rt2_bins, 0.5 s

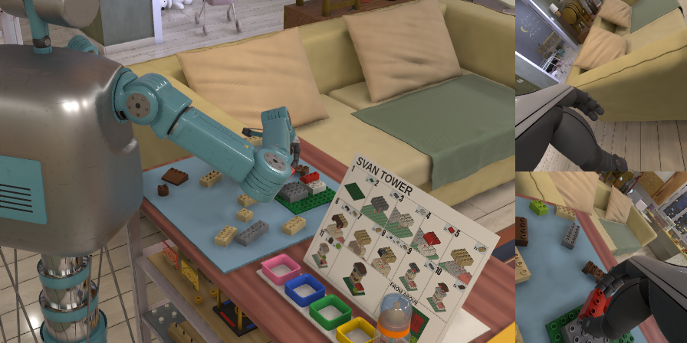R 449 -460 884, 0 1 -100, 98 -19 0, 42, tips 15 19 124, 22 75 125, 4 76 125. L 625 161 947, 0 0 -100, -100 0 0, 73, tips 15 -3 124, 21 -91 125, 4 -91 125. Base. Camera -1199 -839 1852, 83 23 -50, 27 -96 1

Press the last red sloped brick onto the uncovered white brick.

0 137 78 128 129 129 56 183 129 128 128 128 128 128 128 128 128 128 128 128 128 128 128 60 128 128 128 128 128 128 128 128 128 128 128 128
